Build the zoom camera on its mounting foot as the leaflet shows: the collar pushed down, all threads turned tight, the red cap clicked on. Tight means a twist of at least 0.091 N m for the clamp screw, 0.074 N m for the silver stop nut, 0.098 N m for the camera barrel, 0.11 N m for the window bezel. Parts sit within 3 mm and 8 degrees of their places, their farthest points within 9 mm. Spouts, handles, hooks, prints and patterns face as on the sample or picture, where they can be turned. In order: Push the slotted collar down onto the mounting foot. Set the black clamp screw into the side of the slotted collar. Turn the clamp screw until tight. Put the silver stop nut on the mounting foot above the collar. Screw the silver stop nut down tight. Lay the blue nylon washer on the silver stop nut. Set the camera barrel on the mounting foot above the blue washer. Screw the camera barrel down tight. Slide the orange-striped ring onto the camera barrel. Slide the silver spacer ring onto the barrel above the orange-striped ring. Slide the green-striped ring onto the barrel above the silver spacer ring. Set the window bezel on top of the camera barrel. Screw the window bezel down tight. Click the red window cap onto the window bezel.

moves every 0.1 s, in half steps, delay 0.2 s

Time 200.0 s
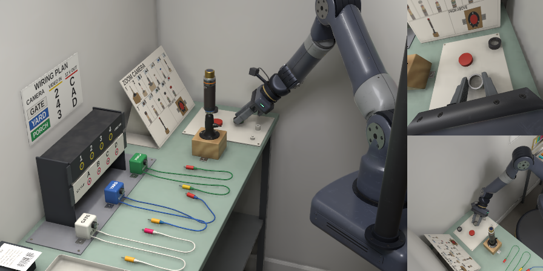C528 R528719682429570509515502599033e590609630

R490404481
R485404472
R482404465
R480404463
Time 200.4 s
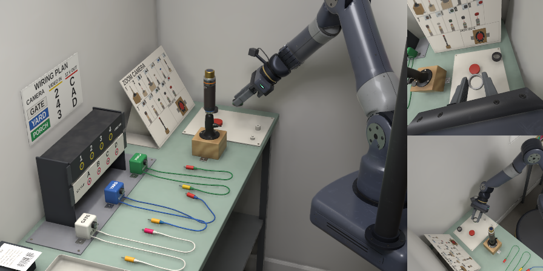C528 R526699678430570509515502599033e593597618

R479406461
R479406459
R477406459
R477408459
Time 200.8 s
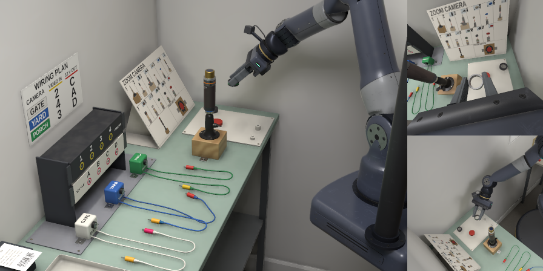C528 R521679669430571509515502599033e596588604

R474416452
R469424442
R460440430
R455456422
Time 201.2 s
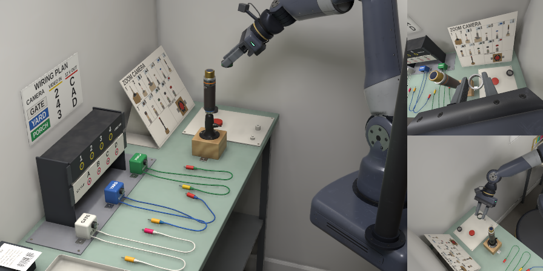C528 R515660659430571509515502599033e600582591

R455472422
R459486428
R474506452
R489522476
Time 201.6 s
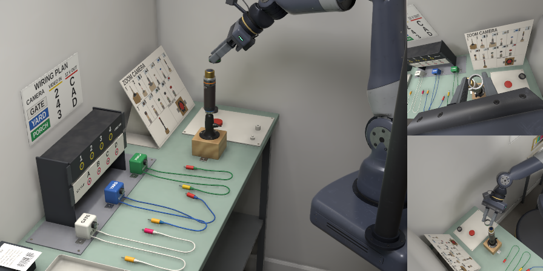C528 R506654642430571509515502599033e602580581

R497516494
hold
R502500500
hold
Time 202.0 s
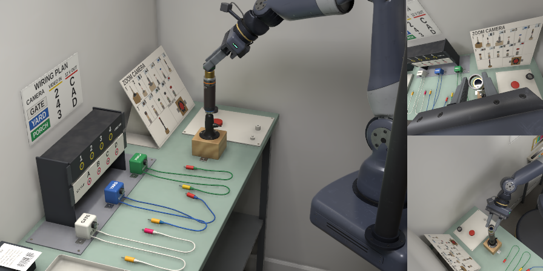C528 R504657639430571509515502599033e601580581

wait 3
R502500502
R503500504
R503502504
R504504502
R502506500
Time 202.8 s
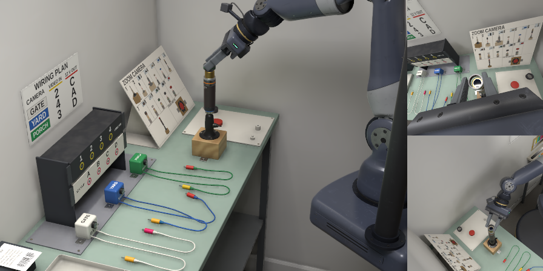C528 R504658640430571509515502599033e601580581

R502506498
R502508498
R502508500
R500510500
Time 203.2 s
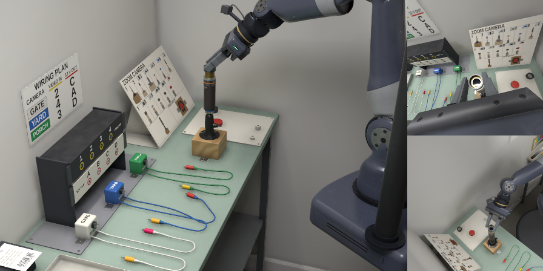C528 R504659640430571509515502599033e600580582

R502508500
R502508500
R502510500
R502510500
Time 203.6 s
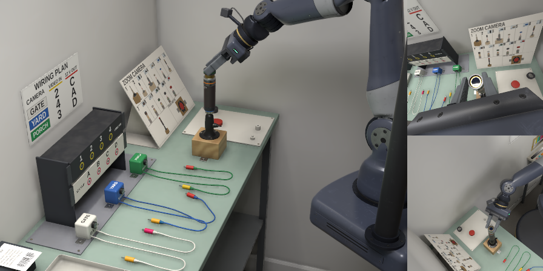C528 R504662640430571509515502599033e600580583

R502508500
R502506500500500500515
hold
hold
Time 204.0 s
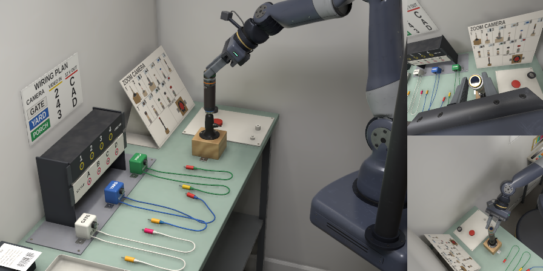C528 R504663640430571509515502599040e599581583

hold
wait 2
R517488496
R535478496500500500503
R553476509
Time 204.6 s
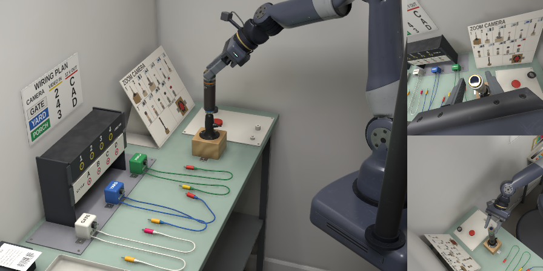C528 R507662639430571509515502599050e600580583

R565488526500502502500
R548516550500506502500
R521548569500506502500
R504564579502506502500
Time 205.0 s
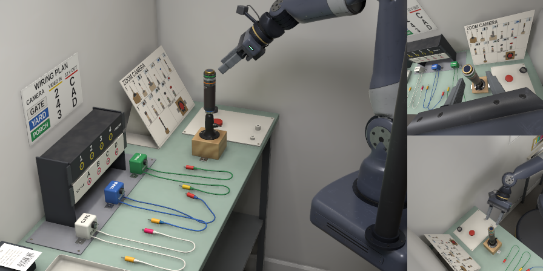C528 R517663647429570511517502598051e605579581

R502568579502506502500
R500566577502506502500
R498566576500508502500
R499566574500508502500
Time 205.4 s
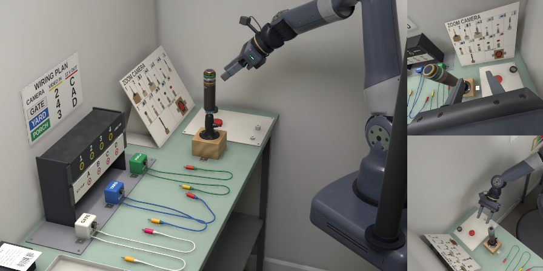C528 R517676662429569514521502598051e596585598

R500566577502506502500
R500566577502506502500
R499564574502506502500
R500564577502508502500
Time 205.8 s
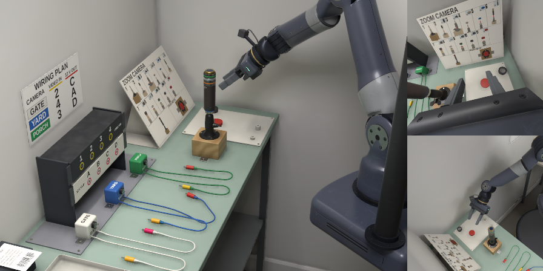C528 R516691679428568517525502597051e590595614

R501564575502508502500
R497562568502506502500
R493558558500504502500
R489548537
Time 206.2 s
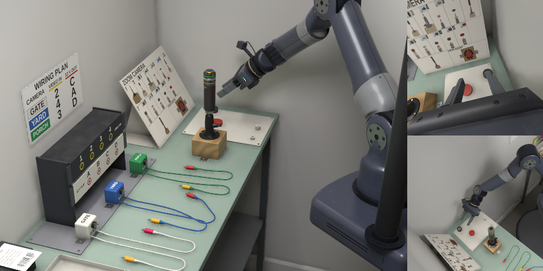C528 R515705696428566521530502595051e586609628

R488532517502502500500
R491514505502502500500
hold
hold
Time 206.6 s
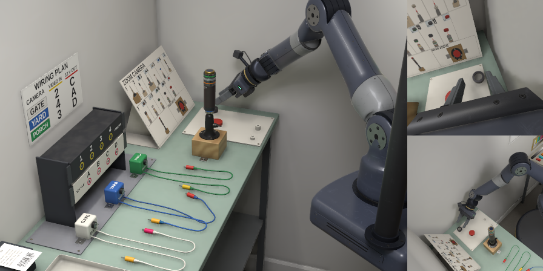C528 R513713701428566522531502595051e583616633

R502498498
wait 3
R496510503
R489524507
R485534506
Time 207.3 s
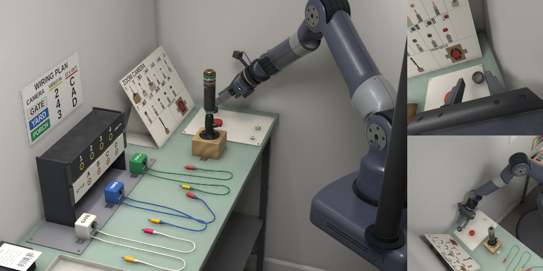C528 R512715702428566522531502595051e583617634

R481534508
R483528506
R488518502
R496508501
